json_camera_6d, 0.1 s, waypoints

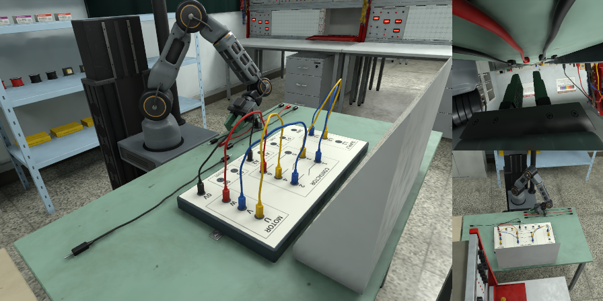R 20 -84 984, -54 77 -33, 75 27 -60, 22. Base. Camera 431, -5 -89 -46
{"arm": {"position": [0.020, -0.084, 0.984], "rotation": [0.371, 0.576, 0.728, 0.755, 0.270, -0.598], "gripper": 0.022}, "base": [0.000, 0.000, 0.000]}

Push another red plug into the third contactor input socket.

{"arm": {"position": [-0.009, -0.057, 0.959], "rotation": [0.375, 0.577, 0.725, 0.751, 0.270, -0.603], "gripper": 0.022}, "base": [0.000, 0.000, 0.000]}
